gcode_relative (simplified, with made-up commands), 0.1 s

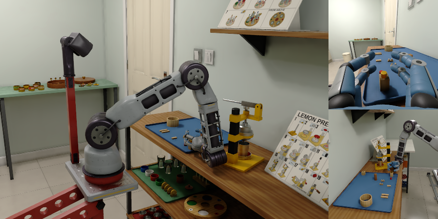R 792 60 905, 19 98 7, 98 -19 1, 35, tips 18 -25 146, 18 25 147, -18 26 147, -18 -25 146. Base. Camera -102 -1180 1449, 49 83 -26, 86 -50 1

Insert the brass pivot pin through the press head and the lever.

G91 G1 X0.3 Y0.4 Z-5.6 A0.0 B0.0 C0.0 S30.1
M100 (thumb) 0.0 3.0 0.0
M100 (index) 0.0 -2.9 0.1
M100 (middle) 0.0 -2.6 0.0
M100 (ring) 0.0 3.1 0.1
